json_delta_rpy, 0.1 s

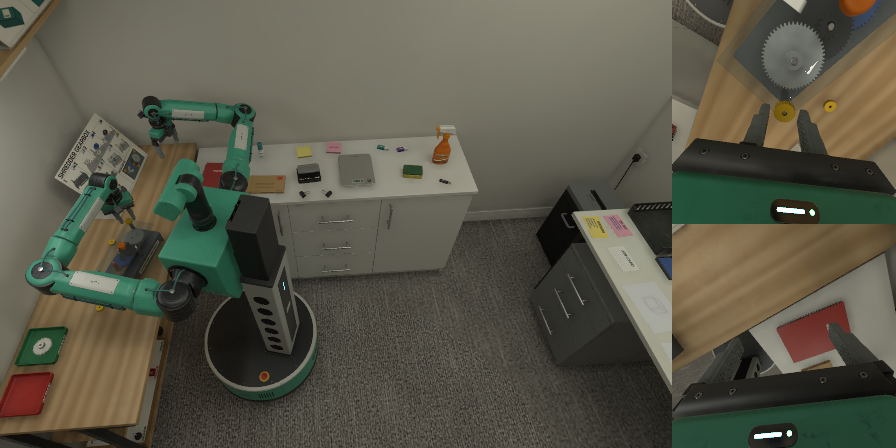R 457 -463 214, 1 0 -100, -8 -100 0, 110. L 483 -93 149, 0 0 -100, 80 60 0, 36. Base. Camera -552 720 1406, 13 -60 -79, -98 -20 0

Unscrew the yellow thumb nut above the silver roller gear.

{"left": {"position": {"x": 0.0, "y": 0.0, "z": -2.6}}}
